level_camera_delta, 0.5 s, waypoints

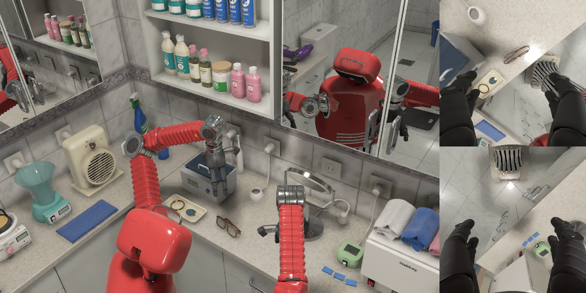R 130 1012 842, 0 100 0, -11 0 99, 126, tips 18 -74 147, 18 74 147, -18 74 147, -18 -74 147. L -85 1020 1231, 0 100 3, 14 3 -99, 124, tips 18 70 147, 18 -70 147, -18 -70 147, -18 70 147. Camera 1281, -4 58 82, 100 8 0

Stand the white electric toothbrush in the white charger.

R500500500 L528515549526474492466t500485500i500521500m500521500r500479500
